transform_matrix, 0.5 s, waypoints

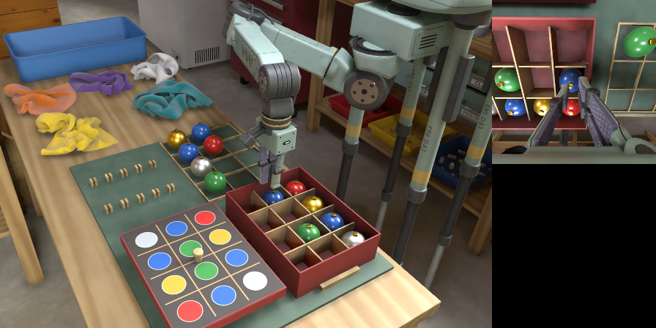R 567 75 104, 0 0 -100, 1 -100 0, 16. Base. Camera 1076 776 751, -43 -69 -58, -86 52 2
matrix: 1.000 0.011 0.000 0.567 0.011 -1.000 -0.004 0.075 0.000 0.004 -1.000 0.104; gripper: 0.016
base: 0.000 0.000 0.000

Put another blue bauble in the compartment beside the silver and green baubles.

matrix: 1.000 0.012 -0.002 0.570 0.012 -1.000 -0.004 -0.111 -0.002 0.004 -1.000 0.118; gripper: 0.022
